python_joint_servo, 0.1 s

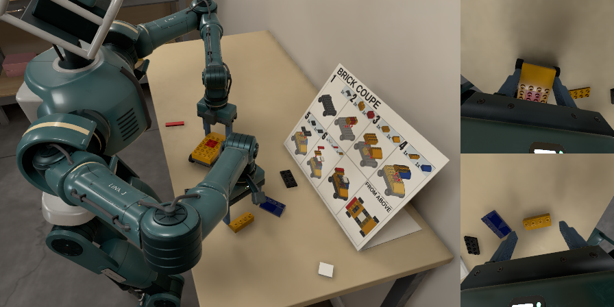R joints 102 43 -110 117 -88 76 124, 393 -154 919, 1 0 -100, -78 -63 -1, 86. L joints 95 45 -104 131 86 -79 148, 326 141 909, 1 -1 -100, 89 -46 1, 63. Torso joints 378. Base. Camera 376 -737 1661, -1 73 -69, 100 1 -1
right.servo_j([1.789, 0.745, -1.917, 2.048, -1.530, 1.323, 2.159])
right.gripper.move(0.086)
left.servo_j([1.661, 0.793, -1.811, 2.280, 1.500, -1.382, 2.578])
left.gripper.move(0.063)
torso.move(0.378)
base.move(0.000, 0.000, 0.000)

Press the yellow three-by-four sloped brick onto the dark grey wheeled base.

right.servo_j([1.789, 0.740, -1.915, 2.038, -1.523, 1.326, 2.153])
left.servo_j([1.622, 0.792, -1.842, 2.267, 1.444, -1.351, 2.576])
left.gripper.move(0.054)
torso.move(0.377)
